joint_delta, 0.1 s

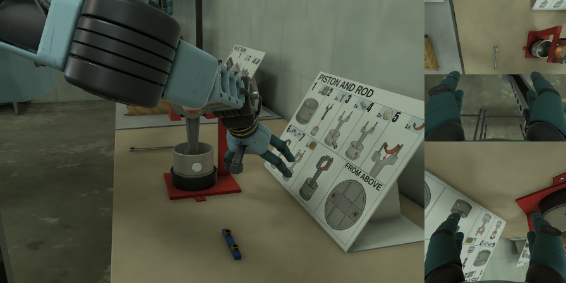R joints 78 49 -102 104 66 -33 -79, 533 -84 110, 41 49 -77, -80 59 -6, 112, tips 19 -66 131, 19 66 131, -19 66 131, -19 -66 131. L joints 147 72 -115 108 -65 113 -53, 377 346 422, 0 0 -100, 0 -100 0, 112, tips 19 66 131, 19 -66 131, -19 -66 131, -19 66 131. Torso joints 741. Base. Camera 271 -795 416, 21 92 -33, 98 -22 0

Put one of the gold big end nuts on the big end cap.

R554485488514608237440500t500500500i500500500m500500500r500499500 L500500500499500500500500
